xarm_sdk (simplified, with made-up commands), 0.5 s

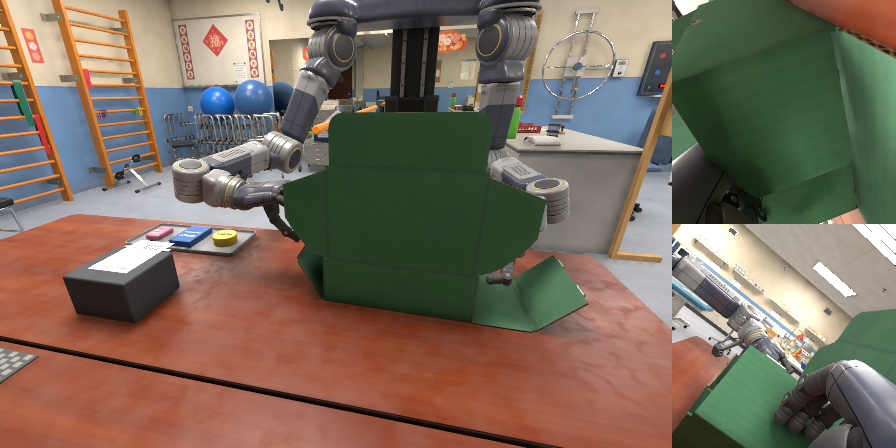R 472 -170 815, -1 64 -76, -1 76 64, 45, tips 15 17 124, 21 76 126, 4 77 125, -12 78 121, -27 79 110. L 545 130 778, 93 -11 -35, 11 99 -4, 14, tips 17 -26 107, 17 -67 108, 6 -43 73, -10 -40 66, -21 -39 59. Base. Camera 1011 24 1052, -90 -22 -38, -24 97 -2
right.set_servo_cartesian([472.5, -170.2, 814.7, 139.9, -0.1, -179.3])
right.set_gripper_position(395)
right.move_thumb(14.9, 16.7, 124.4)
right.move_index(20.9, 76.1, 125.5)
right.move_middle(4.2, 76.5, 125.2)
right.move_ring(-12.3, 77.6, 121.2)
right.move_little(-27.4, 79.0, 109.5)
left.set_servo_cartesian([545.4, 130.4, 778.1, -174.2, 69.4, 179.2])
left.set_gripper_position(128)
left.move_thumb(17.2, -25.9, 106.7)
left.move_index(17.3, -67.3, 107.7)
left.move_middle(6.3, -43.4, 73.3)
left.move_ring(-10.0, -40.4, 65.8)
left.move_little(-21.2, -39.5, 59.4)
base.move(0.0, 0.0, 0.0)

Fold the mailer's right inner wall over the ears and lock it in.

right.set_servo_cartesian([473.0, -102.0, 811.7, 139.0, -0.3, -179.2])
right.set_gripper_position(398)
right.move_thumb(15.1, 17.4, 124.3)
right.move_index(20.9, 76.5, 125.6)
right.move_middle(4.2, 77.7, 125.8)
right.move_ring(-12.3, 77.7, 121.2)
right.move_little(-27.4, 79.2, 109.5)
left.set_servo_cartesian([545.4, 129.0, 766.0, -174.7, 69.8, 178.7])
left.set_gripper_position(129)
left.move_thumb(16.9, -26.3, 106.9)
left.move_index(17.2, -67.2, 107.7)
left.move_middle(6.9, -43.4, 78.3)
left.move_ring(-10.0, -40.2, 65.4)
left.move_little(-21.8, -39.5, 59.0)
base.move(0.0, -0.1, 0.0)
